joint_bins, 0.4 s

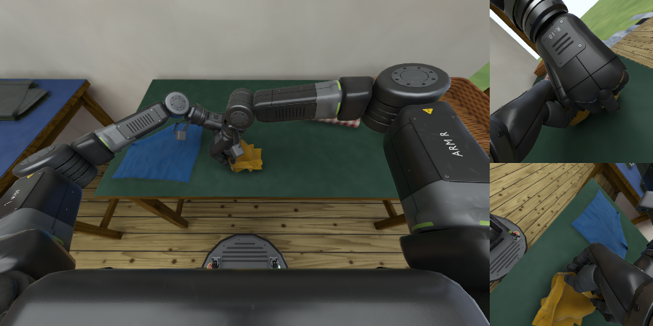R joints 95 14 -103 97 92 -57 -9, 397 53 854, 1 -28 -96, -1 96 -28, 0, tips 15 37 124, 22 50 126, 4 51 126, -12 47 122, -28 49 109. L joints 66 38 -71 88 111 -54 -57, 484 46 854, 0 -29 -96, -1 96 -29, 0, tips 18 -46 121, 15 -60 126, 3 -55 125, -12 -51 122, -28 -53 109. Torso joints 259. Base. Head 0 54. Camera 99 1 1333, 52 0 -85, 0 -100 0

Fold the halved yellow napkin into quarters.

123 100 123 103 124 121 134 0 128 128 128 128 128 128 128 128 128 128 128 128 128 128 128 111 138 137 117 153 126 89 0 128 128 128 128 128 128 128 128 128 128 128 128 128 128 128 127 128 128 128 128 128
